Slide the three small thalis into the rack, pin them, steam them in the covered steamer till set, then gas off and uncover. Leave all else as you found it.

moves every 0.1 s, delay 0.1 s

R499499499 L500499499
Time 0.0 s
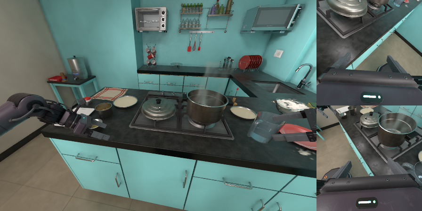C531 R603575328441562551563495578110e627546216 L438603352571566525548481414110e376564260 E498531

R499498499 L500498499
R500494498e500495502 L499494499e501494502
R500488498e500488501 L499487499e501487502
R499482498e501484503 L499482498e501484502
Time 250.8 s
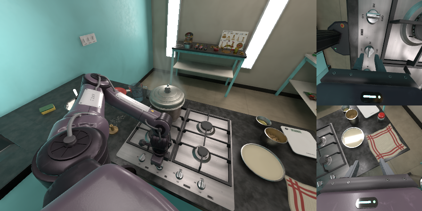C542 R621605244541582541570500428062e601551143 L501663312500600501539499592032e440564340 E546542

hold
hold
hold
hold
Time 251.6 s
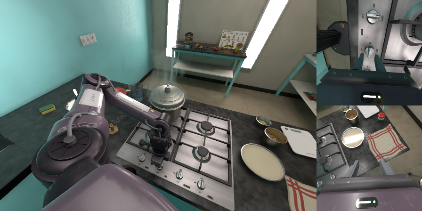C542 R621605244541582541570500428062e601551143 L501663312500600501539499592032e440564340 E546542

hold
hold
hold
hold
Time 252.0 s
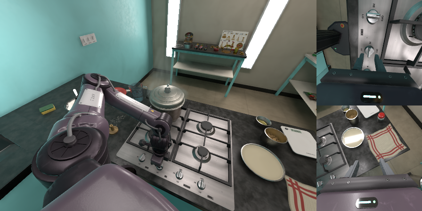C542 R621605244541582541570500428062e601551143 L501663312500600501539499592032e440564340 E546542

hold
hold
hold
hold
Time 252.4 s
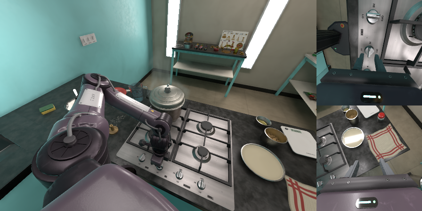C542 R621605244541582541570500428062e601551143 L501663312500600501539499592032e440564340 E546542

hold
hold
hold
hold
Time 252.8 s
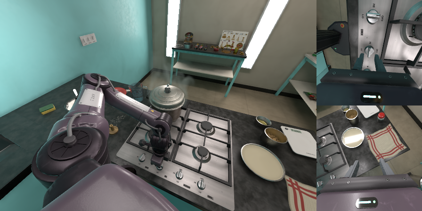C542 R621605244541582541570500428062e601551143 L501663312500600501539499592032e440564340 E546542

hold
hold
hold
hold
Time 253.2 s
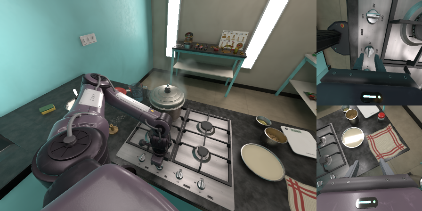C542 R621605244541582541570500428062e601551143 L501663312500600501539499592032e440564340 E546542

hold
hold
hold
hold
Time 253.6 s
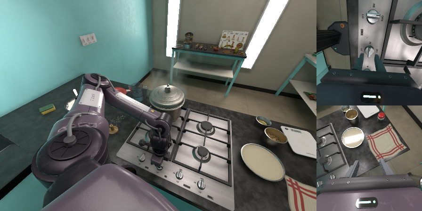C542 R621605244541582541570500428062e601551143 L501663312500600501539499592032e440564340 E546542

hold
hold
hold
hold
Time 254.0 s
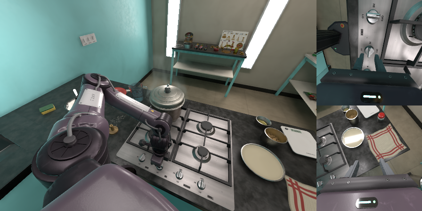C542 R621605244541582541570500428062e601551143 L501663312500600501539499592032e440564340 E546542

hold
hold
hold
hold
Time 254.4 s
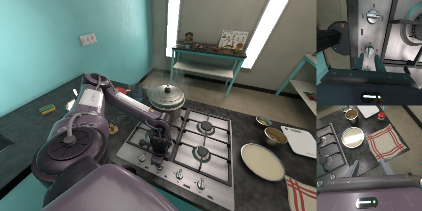C542 R621605244541582541570500428062e601551143 L501663312500600501539499592032e440564340 E546542

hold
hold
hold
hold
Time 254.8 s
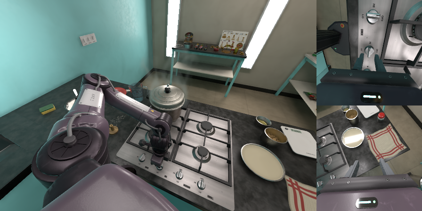C542 R621605244541582541570500428062e601551143 L501663312500600501539499592032e440564340 E546542

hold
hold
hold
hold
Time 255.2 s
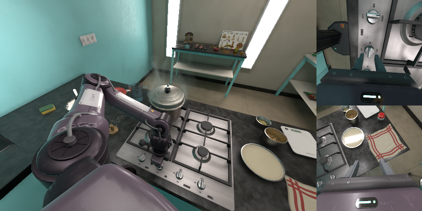C542 R621605244541582541570500428062e601551143 L501663312500600501539499592032e440564340 E546542

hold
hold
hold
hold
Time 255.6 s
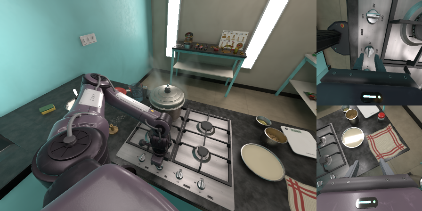C542 R621605244541582541570500428062e601551143 L501663312500600501539499592032e440564340 E546542

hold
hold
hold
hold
